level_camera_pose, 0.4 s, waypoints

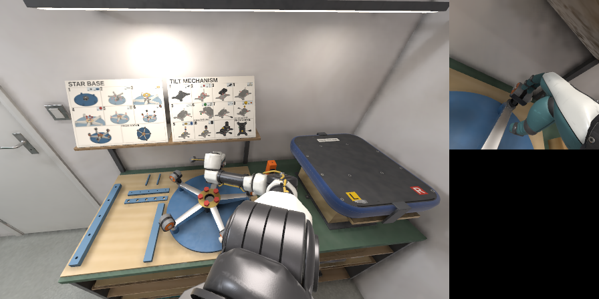R -51 635 668, 3 97 22, 10 -22 97, 74, tips 15 2 125, 24 91 126, 6 91 125, -10 40 66, -21 39 59. Base. Head -65 38. Camera 813, 0 61 79, 100 0 0
R487659417503597522510478597074t500500500i500500500m500500500r500500500l500500500 B500500500 E500500

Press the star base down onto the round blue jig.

R479665387499600506495494600074
